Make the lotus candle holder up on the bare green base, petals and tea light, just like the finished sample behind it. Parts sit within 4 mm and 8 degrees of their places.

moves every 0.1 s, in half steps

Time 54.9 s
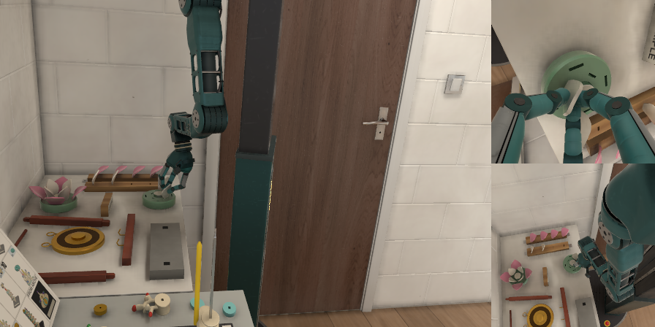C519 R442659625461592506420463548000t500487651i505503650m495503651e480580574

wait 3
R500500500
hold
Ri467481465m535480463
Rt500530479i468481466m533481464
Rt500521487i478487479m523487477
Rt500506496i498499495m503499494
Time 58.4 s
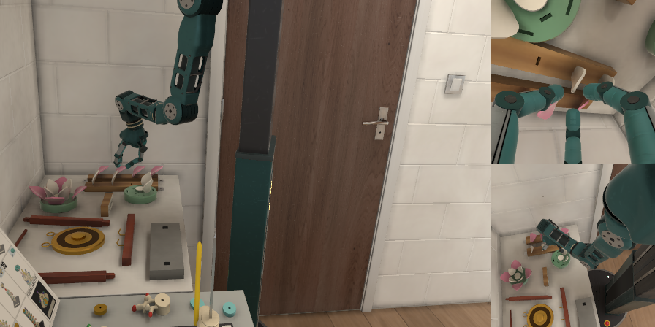C519 R394648654461592506409462485028t500479652i520511653m481511653e454583608

R471514512504492502500
R487516503
R494512500t500499500
R499506498
hold
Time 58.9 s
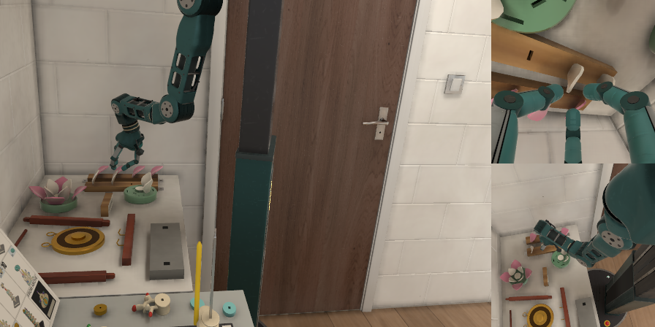C519 R391651654460591507409462483028t500478652i520511653m481511653e451582609

hold
R494512500
R490524498
R487532498
R486534496
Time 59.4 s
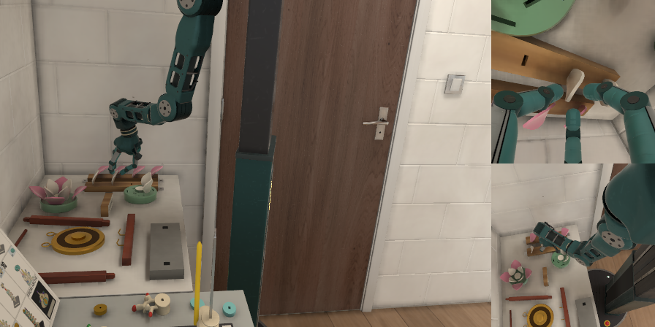C519 R389657654460591507409462483028t500478652i520511653m481511653e449582610

R489530496
R490520498
R496510498
R500504500
hold
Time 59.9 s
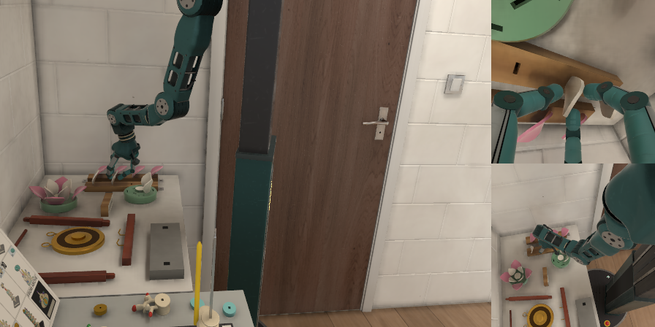C519 R387660653460591507409462483028t500478652i520511653m481511653e447581612

Rt500502500i497498500m503498500
Rt500504500i495497500m505497500
hold
Rt500504501i495497500m505497500
Rt500504501i495497500m505497500
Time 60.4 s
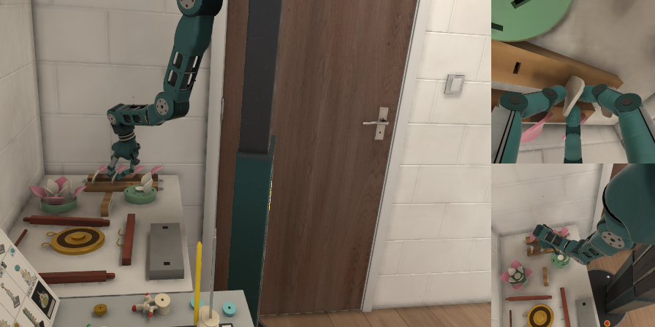C519 R387660654460591507409462483017t500482653i514508653m486508653e446581612

Rt500505500i495497500m505497500
Rt500506499i495497499m506497499
Rt500502499i494497499m506496499
Ri494497499m506496499
Rt500501499m506496499
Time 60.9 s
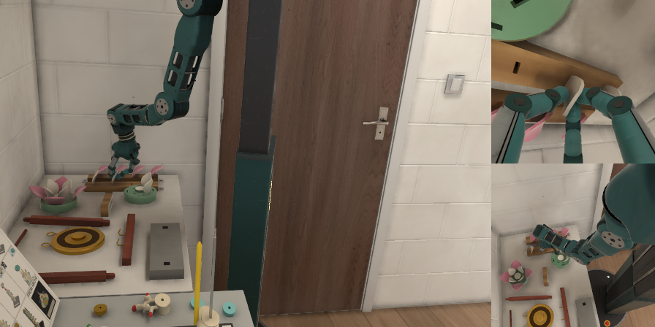C519 R387660654460591507409462483007t500485653i508505653m492505654e446581612

Rt500503499i498499499m503498498
Rt500515492i483490488m518490487
Rt500527484i470483474m531482473
Rt500534476i463479462m537478461
hold
R502498499
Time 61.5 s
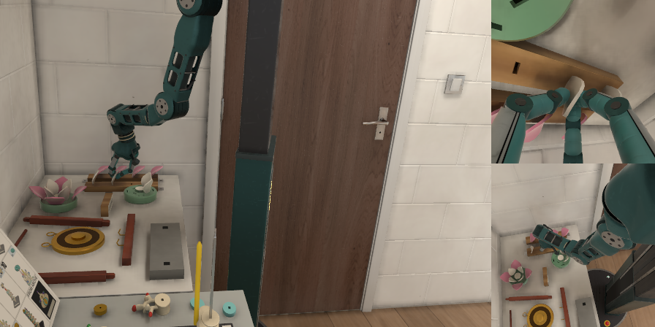C519 R387661654460591507409462483000t500487652i505503651m494503652e446581612

Ri466480464
hold
R502498499499500498500
hold
hold
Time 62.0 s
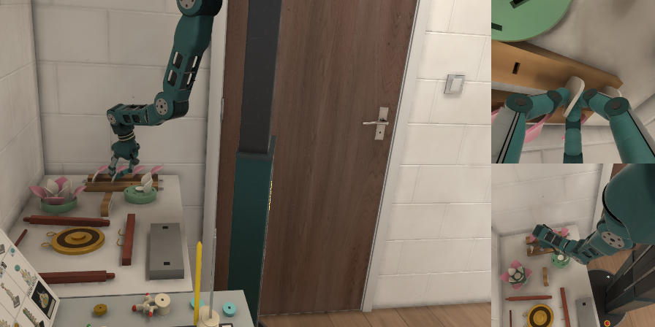C519 R387661654460592506409462483000t500487652i505503651m494503652e446581612

R503490500
R503482500
R503472497500502500500
R505466496500506500500
R514470488500520500500
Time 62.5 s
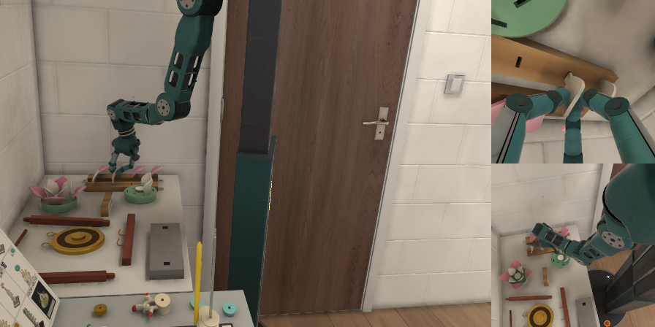C519 R388655653461592507409462485000t500487652i505503651m495503652e448582611

R521480479500538500500
R532486470500554500500
R538484465501564502500
R544484462501570504500
R544486462500570506500
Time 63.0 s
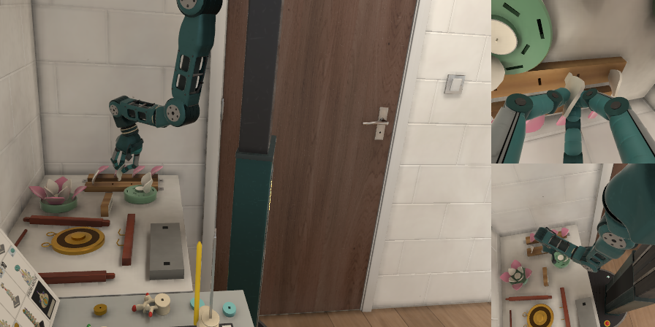C519 R397650646468591526413461529000t500487652i505503651m495503652e457584604

R544486462500572506500
R542484464497572505500
R542484464495574504500
R542484464495574504500
R542484464496574501500
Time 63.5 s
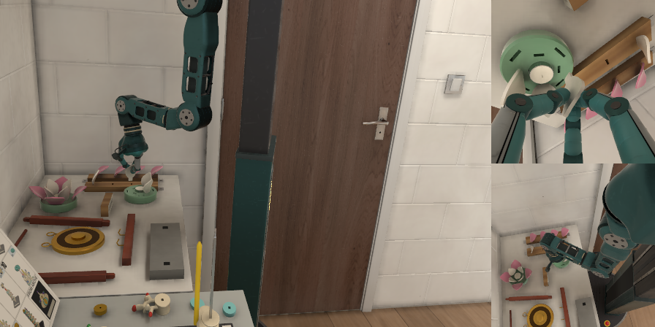C519 R409646636486591540451459577000t500487652i505503651m495503652e467585598

R544484465496574501500
R542484466494572500500
R542484466493572498500
R542484466493572498500
R542486466495570497500
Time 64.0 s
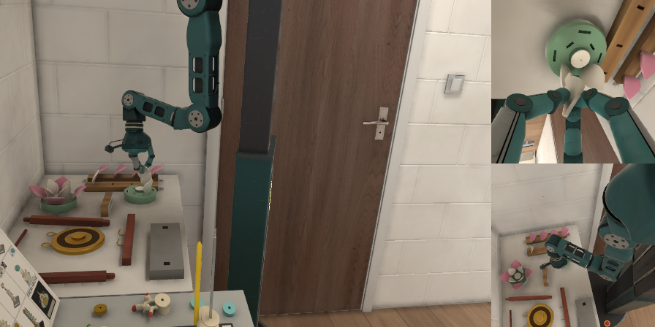C519 R421642627513593536510463592000t500487652i505503651m495503652e474584594

R541486468496564495500
R535488473497556497500
R524492482499538498500
R512496490499520498500
R505498496500508500500
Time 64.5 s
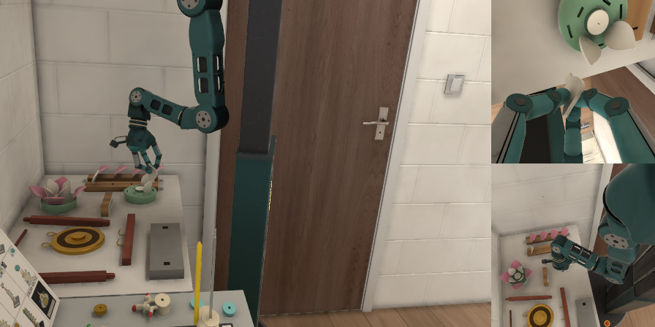C519 R429639620528593524546464581000t500487652i505503651m495503652e480584592

hold
hold
hold
R493500504
R482500507499498498500
